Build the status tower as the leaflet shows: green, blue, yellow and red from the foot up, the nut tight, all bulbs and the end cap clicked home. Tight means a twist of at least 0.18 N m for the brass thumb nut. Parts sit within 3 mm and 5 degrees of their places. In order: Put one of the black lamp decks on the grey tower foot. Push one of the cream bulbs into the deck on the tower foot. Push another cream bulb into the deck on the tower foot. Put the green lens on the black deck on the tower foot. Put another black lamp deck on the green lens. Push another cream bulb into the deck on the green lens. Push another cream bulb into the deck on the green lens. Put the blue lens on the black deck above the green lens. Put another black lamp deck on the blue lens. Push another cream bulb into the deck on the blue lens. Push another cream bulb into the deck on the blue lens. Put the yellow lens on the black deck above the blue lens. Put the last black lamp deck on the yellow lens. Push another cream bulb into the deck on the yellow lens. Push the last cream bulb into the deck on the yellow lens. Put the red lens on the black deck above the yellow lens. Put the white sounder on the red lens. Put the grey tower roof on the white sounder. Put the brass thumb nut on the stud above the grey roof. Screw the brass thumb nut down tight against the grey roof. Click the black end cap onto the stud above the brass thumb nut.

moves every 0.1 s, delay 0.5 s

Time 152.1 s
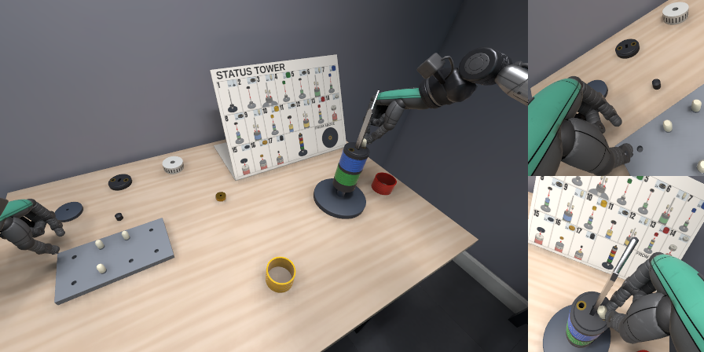C542 R565572370473596489462500592000t513540623i517551625m507544565r490543558l479541552e619538276 L407604319528596509530500405013t515473625i515434626m506456574r490460566l479461560e376543211 E484532

R501499499
R501502499t502503500i501496499
R501504500i500497499m500500502r500499501l500499501
R501505500t501503500r500499502l500499502
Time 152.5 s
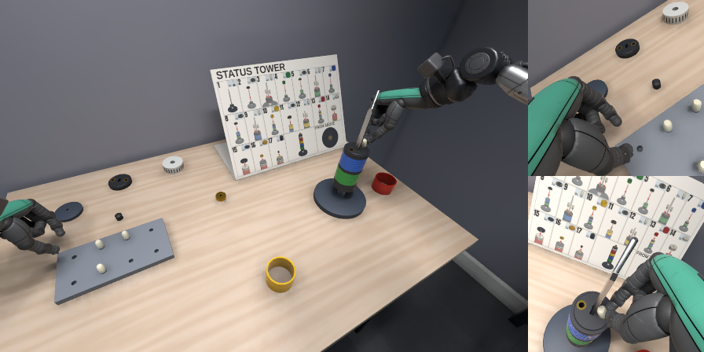C542 R565572370473596489462500592000t513540623i517551625m507544565r490543558l479541552e619538276 L407604319528596509530500405013t515473625i515434626m506456574r490460566l479461560e376543211 E484532

R500504500m500500503
hold
Ri501496499l500500501
Rr500500501
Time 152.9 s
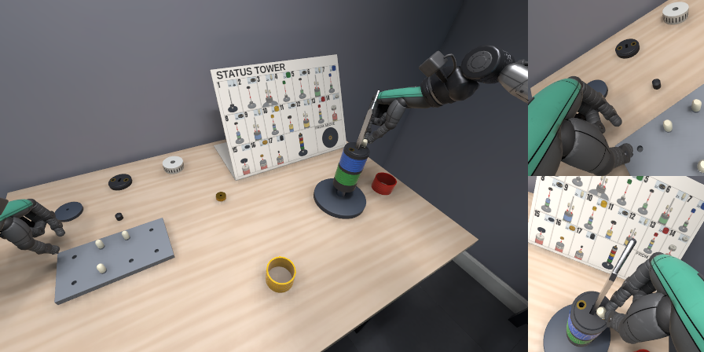C542 R565572370473596489461500592000t514540623i517551625m507544565r490543558l479541552e619538276 L407604319528596509530500405013t515473625i515434626m506456574r490460566l479461560e377543211 E484532

hold
R499499500t502504499
R499498500t502505498i501495498
Rt502504499i500496499
